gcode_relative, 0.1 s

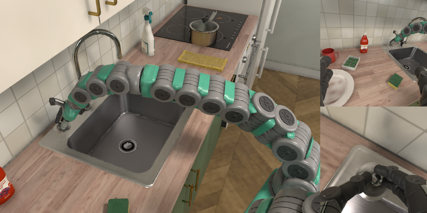R 858 195 990, 53 28 -80, 70 -67 23, 8, tips 0 -11 145, 12 9 145, -12 19 147. L 221 508 1252, 94 -17 -29, -14 -99 9, 126, tips 0 75 145, 12 -74 147, -12 -74 147. Camera 30 541 1754, 51 -57 -64, -75 -66 0

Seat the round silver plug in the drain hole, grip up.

T1 G91 G1 X-1.8 Y-3.1 Z-0.2 A0.0 B0.0 C0.0 S0.0
